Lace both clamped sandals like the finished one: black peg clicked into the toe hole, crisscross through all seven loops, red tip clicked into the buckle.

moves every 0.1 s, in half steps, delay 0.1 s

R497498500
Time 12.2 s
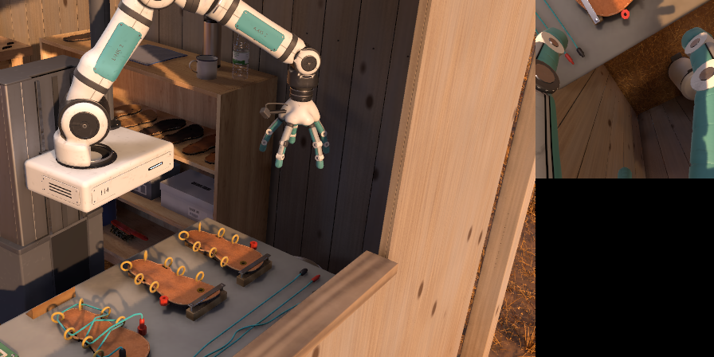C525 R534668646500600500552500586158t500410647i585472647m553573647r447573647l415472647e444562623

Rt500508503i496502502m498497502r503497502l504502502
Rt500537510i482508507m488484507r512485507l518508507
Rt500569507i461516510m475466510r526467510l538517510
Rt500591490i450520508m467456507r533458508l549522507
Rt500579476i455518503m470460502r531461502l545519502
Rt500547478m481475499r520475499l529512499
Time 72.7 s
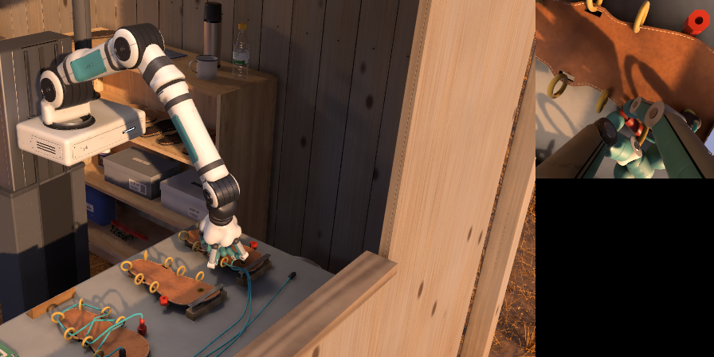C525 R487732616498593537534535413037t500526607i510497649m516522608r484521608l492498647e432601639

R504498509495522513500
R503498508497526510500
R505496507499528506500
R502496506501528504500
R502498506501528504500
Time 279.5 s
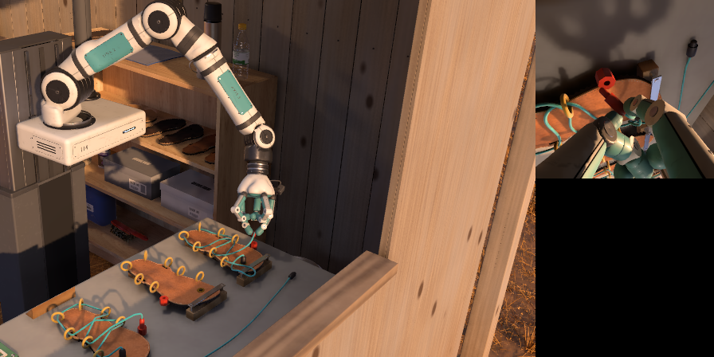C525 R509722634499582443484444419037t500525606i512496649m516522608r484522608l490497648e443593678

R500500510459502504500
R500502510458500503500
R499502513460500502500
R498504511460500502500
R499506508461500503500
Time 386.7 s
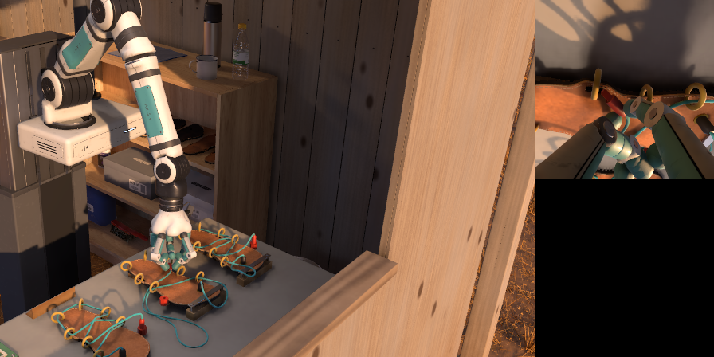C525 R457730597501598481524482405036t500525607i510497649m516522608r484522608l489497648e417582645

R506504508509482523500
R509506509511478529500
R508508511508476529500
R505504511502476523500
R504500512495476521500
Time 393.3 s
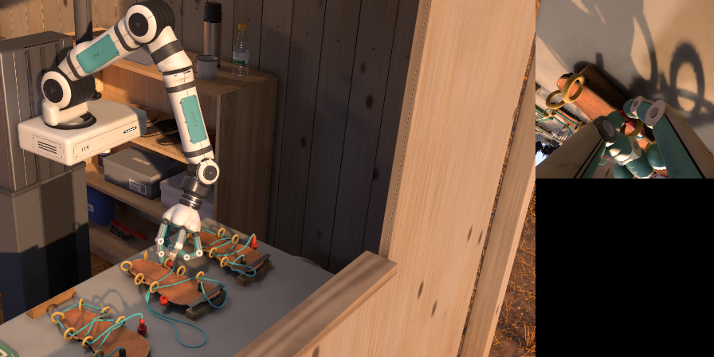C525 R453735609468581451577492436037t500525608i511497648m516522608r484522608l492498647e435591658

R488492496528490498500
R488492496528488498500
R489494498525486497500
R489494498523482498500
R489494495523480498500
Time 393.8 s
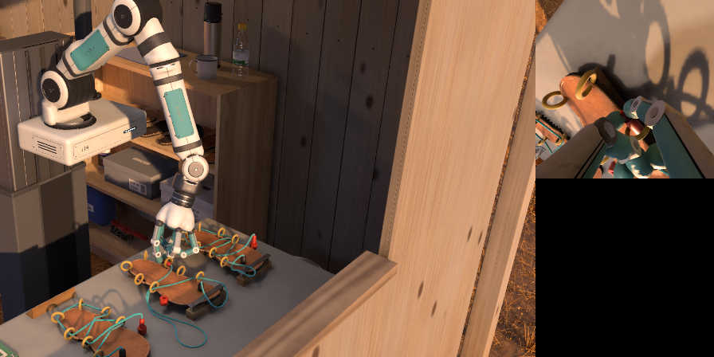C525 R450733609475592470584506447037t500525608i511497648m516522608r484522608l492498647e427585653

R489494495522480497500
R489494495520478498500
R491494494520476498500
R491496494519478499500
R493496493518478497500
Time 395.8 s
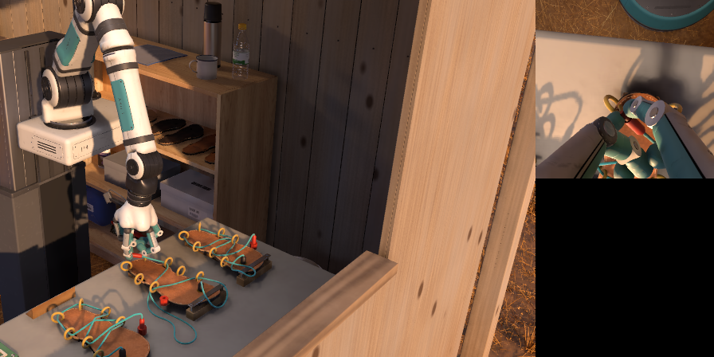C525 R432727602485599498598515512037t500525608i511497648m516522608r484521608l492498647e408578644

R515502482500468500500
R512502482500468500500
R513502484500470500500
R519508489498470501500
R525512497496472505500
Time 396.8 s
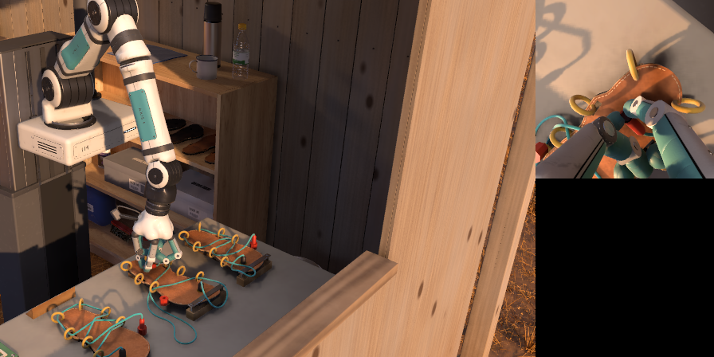C525 R442732598484598488581520555037t500525608i511497648m516522608r484521608l492498647e416583642

hold
hold
hold
Rt500500499i504499500l497499501
hold
Rl497499501
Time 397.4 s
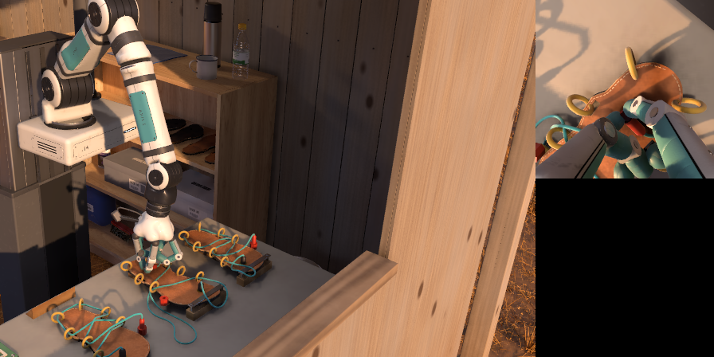C525 R442733598484598489581519555037t500525608i511497648m516522608r484522608l492498647e416584642

Rl496499500
Rt500500501i501499500l497499500
Rt500500502i501499500l497498500
Ri502499500l497498500
Rl497498500
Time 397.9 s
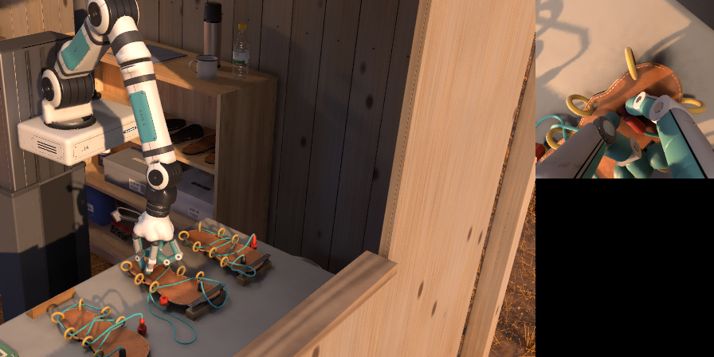C525 R442733598484598489582519555037t500525608i515496648m516522608r484522608l487496648e416583642

Rt500499499l497499500
Ri501500499l499500499
Ri500500499
Rt500500499
R500498503500498497500i499500499
R504496509506490491500t500501500
R511494516513482484500t500500501
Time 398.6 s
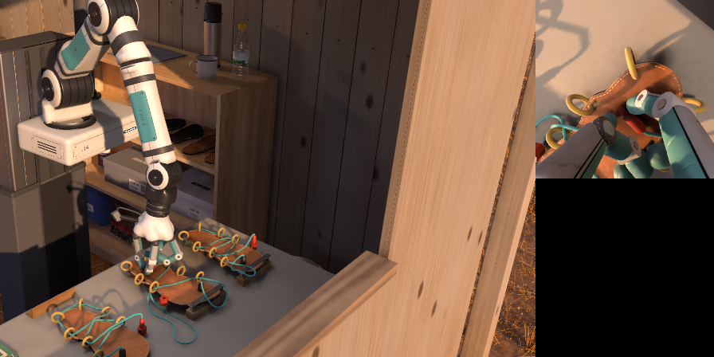C525 R443733598486598489581518556037t500525606i515495647m516522608r484521608l485495647e415583642

R515494518518478480500t500500502
R515496518516480481500t500500502
R511500512511488488500
R503504505t500500499
R498504501t500499499
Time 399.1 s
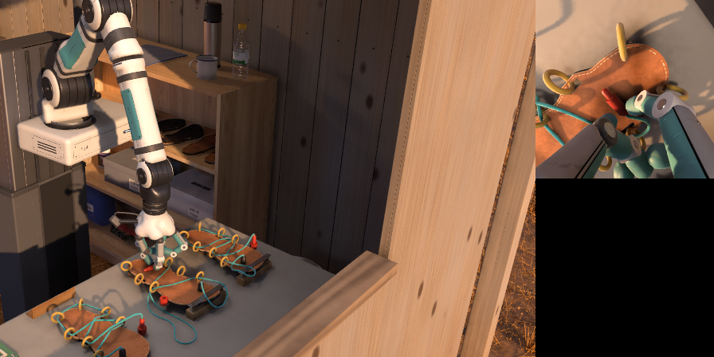C525 R447732602500600500573500568037t500526608i515495646m516522608r484522608l485495647e413582641

hold
Rt500500499
hold
Rt500500501
hold
Rt500500502
R500498500t500500502
hold
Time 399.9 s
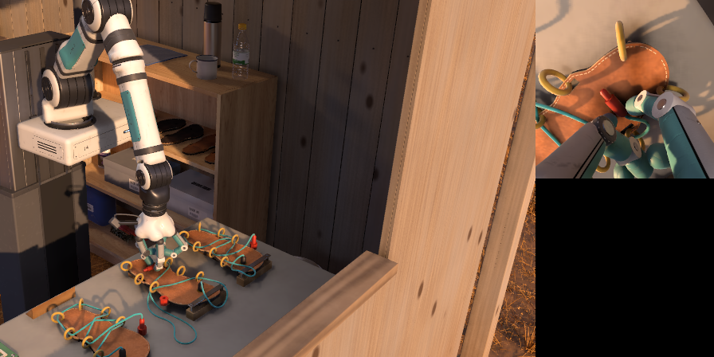C525 R446733602500600500573500568037t500525608i515495646m516522608r484522608l485495647e413582641

Rt500500499
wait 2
Rt500500499i496501500l504501500
hold
Rt500500501
Ri496501500l504501500
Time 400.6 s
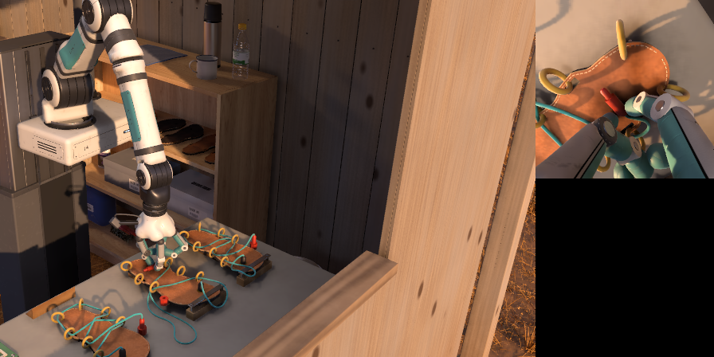C525 R447733602500600500573500568037t500525607i512496647m516522608r484522608l487496647e413582641

Rt500500502
Ri497501500l503501500
Ri497501499l503501500
R498500501t500499499i496501499l504501499
hold
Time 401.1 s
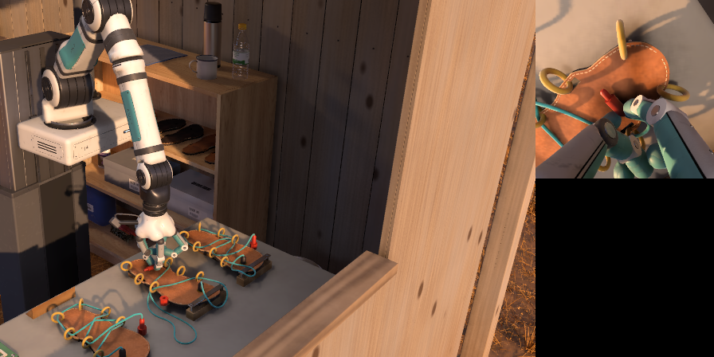C525 R447733602500600500573500568037t500526608i511497648m516522608r484522608l489497648e413582641

Rl506501498
Rt500500499i495500498l507501497
hold
hold
R498500501
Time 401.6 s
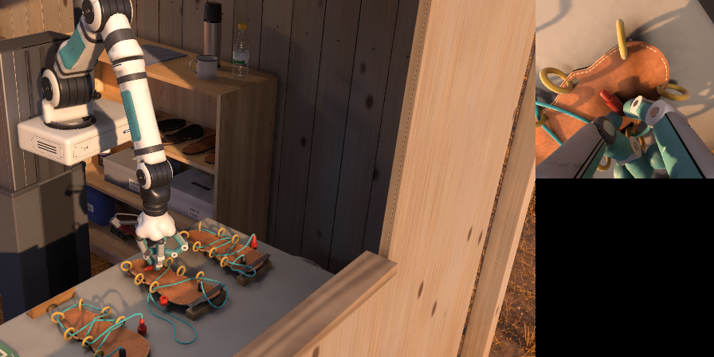C525 R447733602500600500573500568037t500525606i511497648m516522608r484522608l490497648e413582641

R498498501
R498494501
R497490502
hold
R497496500
hold
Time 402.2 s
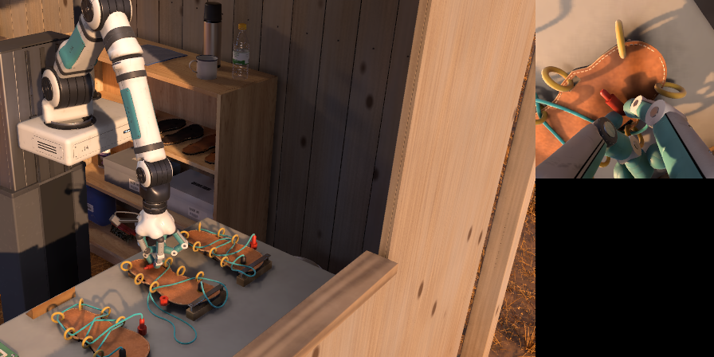C525 R447731602500600500573500568037t500525606i511497648m516522608r484522608l490497648e412581642

hold
R505496504499518498500
R510492508498536497500
R511490509499544496500
R507492507499546496500
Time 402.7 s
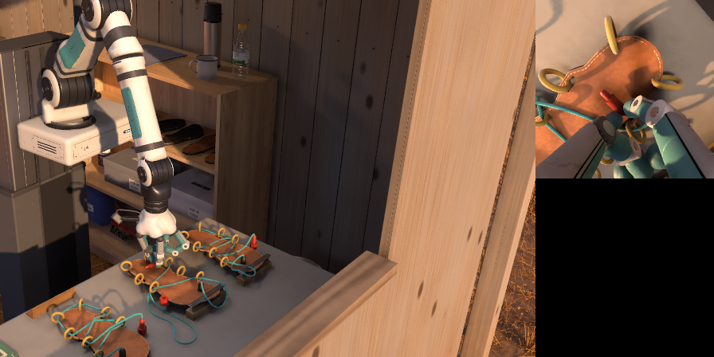C525 R448731603501600499583499555037t500525606i511497648m516522608r484522608l490497648e412580643

R506492505500546497500
R506494505499546498500
R505496507498546497500
R503498508498546497500
R499498506499546498500
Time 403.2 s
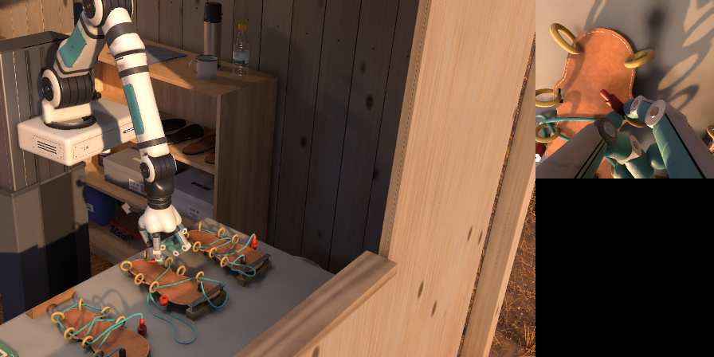C525 R450729605503600497599497515037t500525606i511497648m516522608r484522608l490497648e412579645

R498500504499546498500
R496502505498546497500
R493504505496544498500
R490504507497544500500
R490504507497546500500
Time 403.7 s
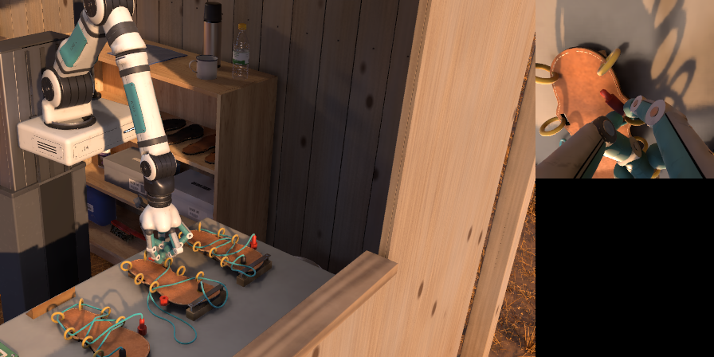C525 R450730606503600493596495474037t500525606i511497648m516522608r484522608l490497648e413579646

R489506505497546500500
R487506506497542500500
R491502504499528498500
hold
hold
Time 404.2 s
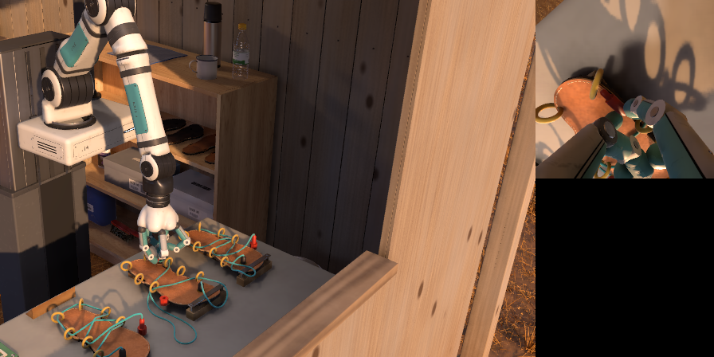C525 R448732607501600491583494444037t500525606i511497648m516522608r484522608l490497648e413579646

hold
R496500505497492502500
R494502509495484506500
R492500513493482507500
R492500513493482507500
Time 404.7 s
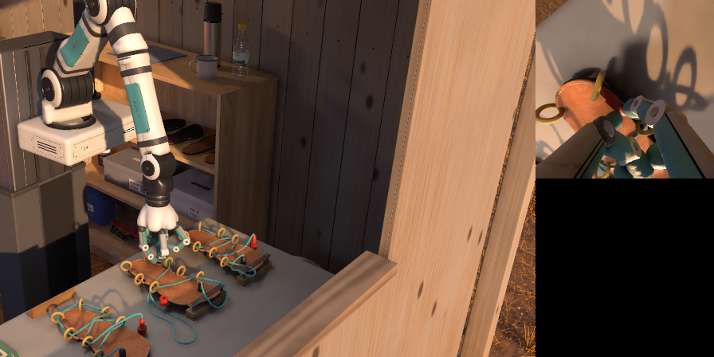C525 R447732608500599489585495448037t500525606i511497648m516522608r484522608l490497648e414579647

R492500513490478507500
R491500511489476505500
R489500512488474504500
R489500512490474502500
R490500510491476501500
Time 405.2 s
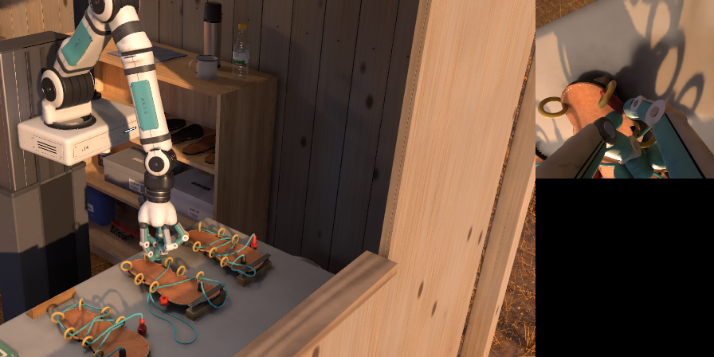C525 R445732611497598480594496467037t500525606i511497648m516522608r484522608l490497648e415578650

R490500507493478500500
R489502505493480500500
R489500505492480499500
R489500505493480497500
R489500505494480499500
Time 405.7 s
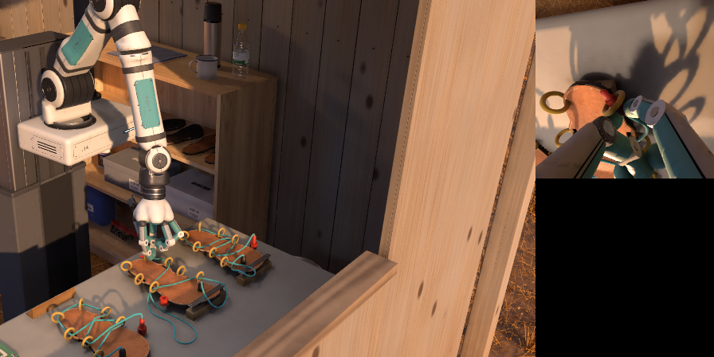C525 R443733613502596473599495487037t500525606i511497648m516522608r484522608l490497648e415577652

hold
hold
hold
hold
Ri504499500l496499500
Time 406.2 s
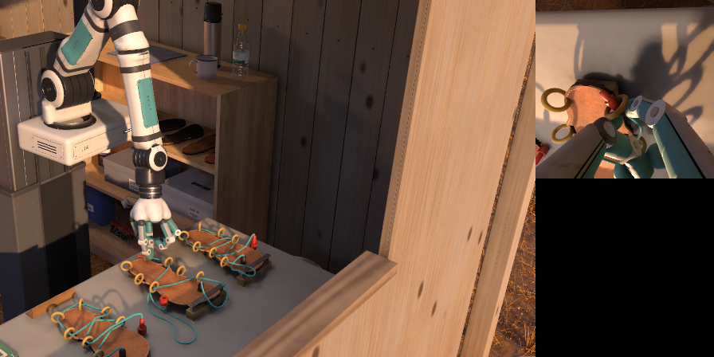C525 R442733613505595471600494496037t500525606i511497648m516522608r484522608l490498648e415576652

hold
hold
Rt500500501l496498501
Rt500500502i499500500l496497501
Rt500500502l496497502
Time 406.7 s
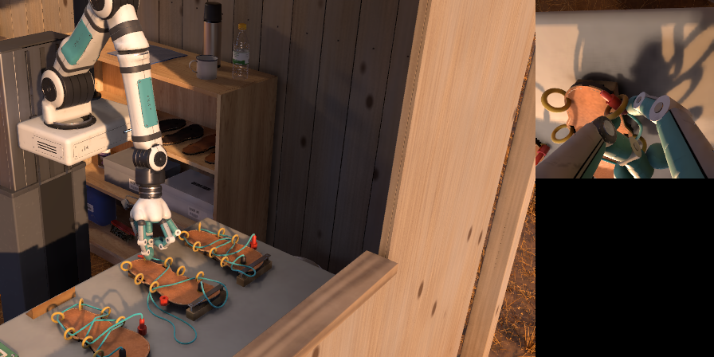C525 R442733613505595471600494496037t500525607i515496648m516522608r484522608l486497648e414576652

Rt500500502l497497502
Rl499498501
Rt500500499l501499501
Rl504500499
Rl505500499
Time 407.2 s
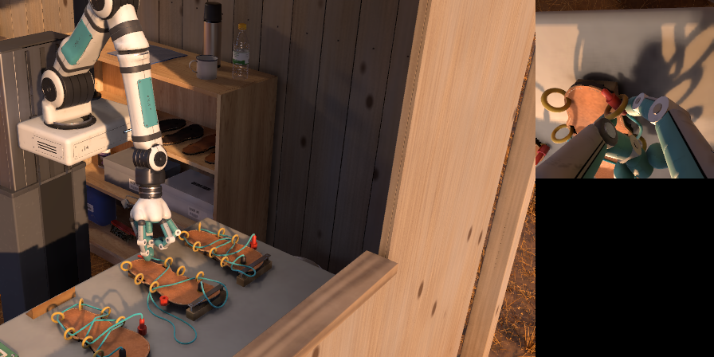C525 R442733613505595471600494496037t500525607i513496648m516522608r484522608l484496650e414576652

Rl506501498
Rl506501497
Rt500500501l504500498
R498496504496498501500l501499499
R500484510486494508500t500500502l498498500
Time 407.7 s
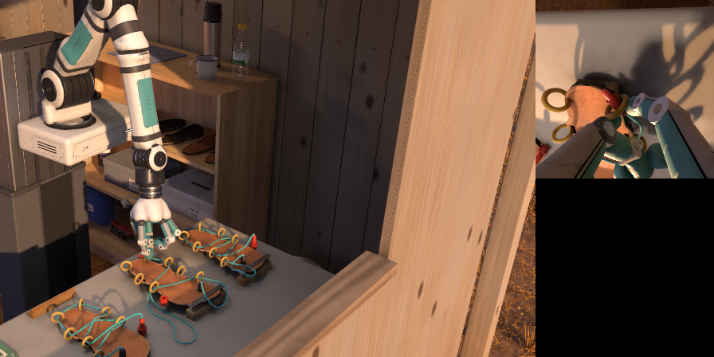C525 R442733613505595470600494496037t500525607i513496648m516522608r484522608l489497648e415576653

R499478516476494512500l496498501
R490484514479498508500l495498501
R484492509483500500500t500499499i501500500l497499500
R481496504483500497500i502499500l498499500
R479500505484502494500l498498500
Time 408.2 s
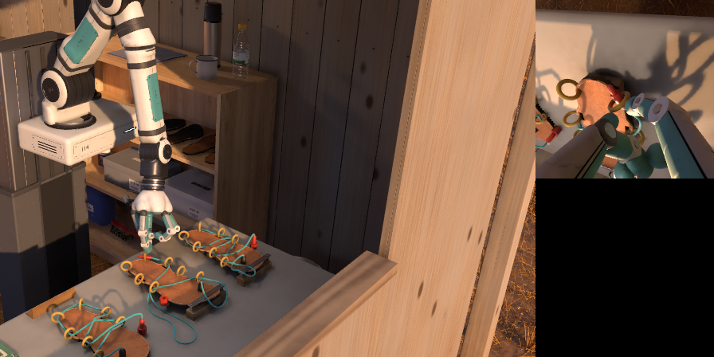C525 R441729616501590456600499500037t500526608i513496648m516522608r484522608l485496648e417575658

R476506504485508493500t500500499i502499500l500500499
R474512501487510492500
R484520494492506496500t500500501
R494520487i501500499
R498518487t500500502
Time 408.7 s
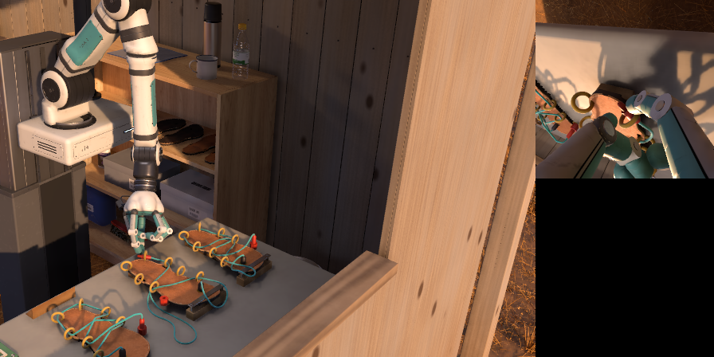C525 R436733615502584445600494495037t500525607i516495648m516522608r484522608l485495647e422580656

R496512491t500500502i500500499
hold
Rt500500499
hold
hold
Rt500500499i496501500l504501500
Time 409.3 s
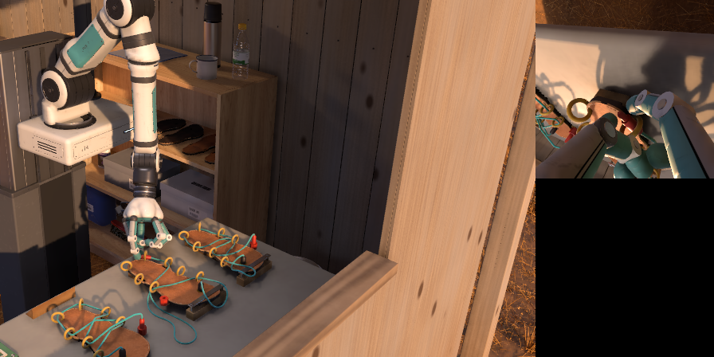C525 R435735614502584445600494495037t500525607i516495647m516522608r484522608l485495647e423581655

hold
Rt500500501
Ri496501500l504501500
Rt500500502i496501500
Rt500500502l503501500
Ri496501499l504501499
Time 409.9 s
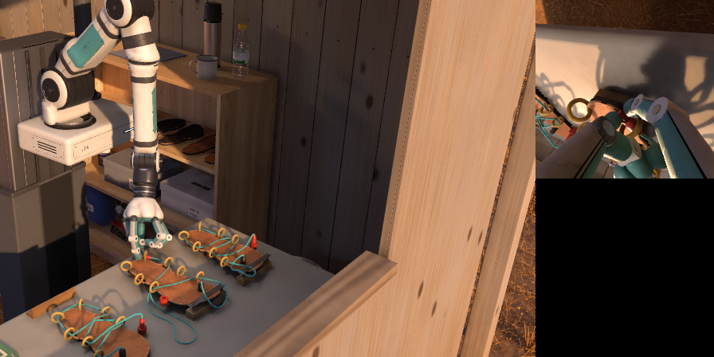C525 R435735614502584445600494495037t500525608i511497648m516522608r484522608l490496648e423581655

Rt500500499i495502498l505502498
Rt500499499i494502497l506502498
Ri493502496l507502497
Rt500500499i492501496l508502496
Rl507501496
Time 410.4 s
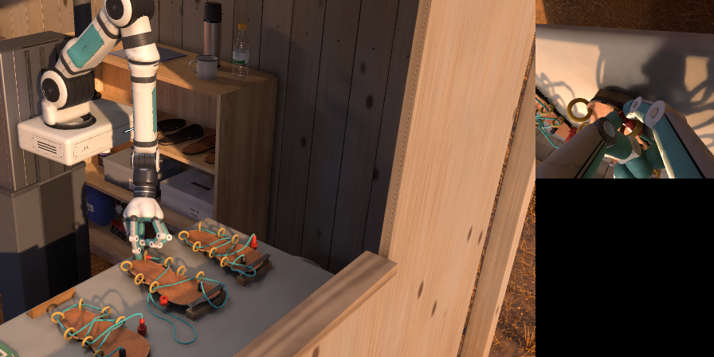C525 R435735614502584445600494495037t500525607i510498647m516522608r484522608l491498648e423581655

hold
R496496498508494504500
R494494495518486512500
R490494492522484514500
R491494494522484514500
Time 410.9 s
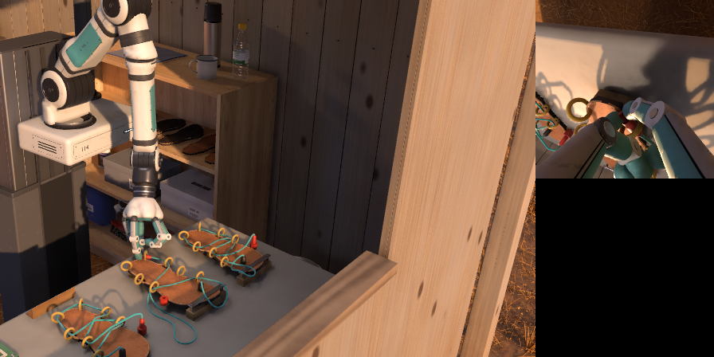C525 R435734613501588452600500501037t500525606i509498647m516522608r484522608l490498648e419578653

R494494495518484512500
R497494495515486511500
R495494496511488512500
R495494496511488512500
R494496495511488512500
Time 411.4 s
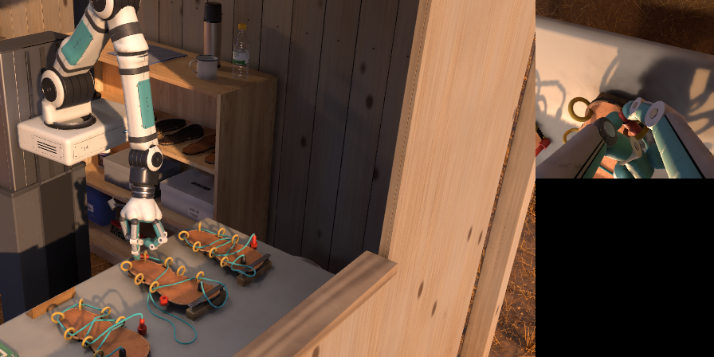C525 R434733612496594465598510514037t500526606i509498647m516522608r484522608l490498648e415576652

R494496495511488512500
R495496496512484511500
R497494495512482511500
R495494493512480511500
R497494492514482512500
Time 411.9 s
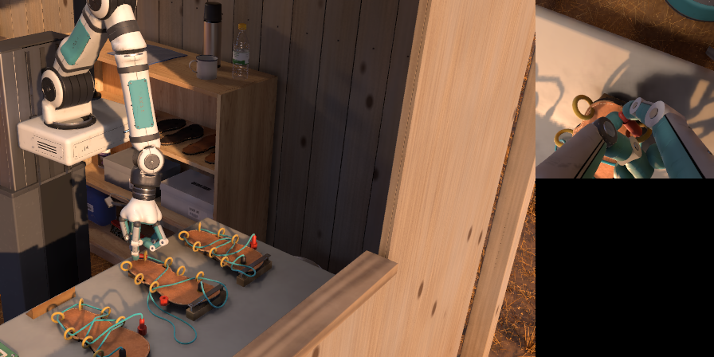C525 R433732611490596474594517529037t500525606i509498647m516522608r484522608l490498648e413576650

R491494494514498517500
R485492496514514520500
R482490498515522521500
R484490499514522520500
R490494500509514513500
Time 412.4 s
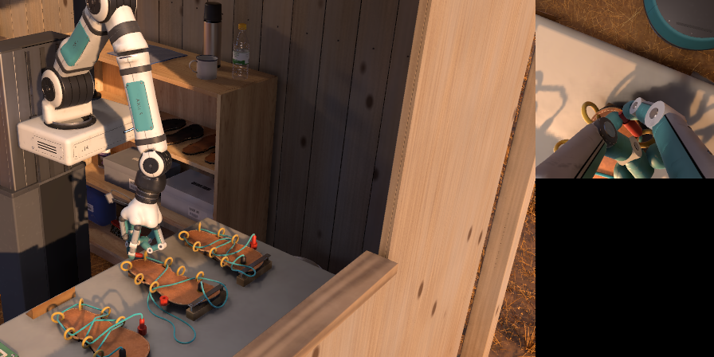C525 R430730610474596489592529527037t500526606i509498647m516522608r484522608l490498648e414579647

hold
hold
hold
R485486493496494508500
R474472487494488516500
